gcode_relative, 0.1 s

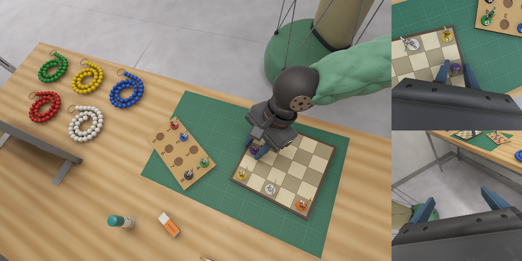R 654 -40 144, -12 85 -52, 98 19 9, 110. L 737 679 23, 44 9 -89, 21 -98 0, 33. Camera 847 858 607, 2 -45 -89, -92 34 -19

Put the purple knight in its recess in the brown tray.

T2 G91 G1 X0.0 Y0.0 Z0.0 A0.0 B0.0 C0.0 S22.4
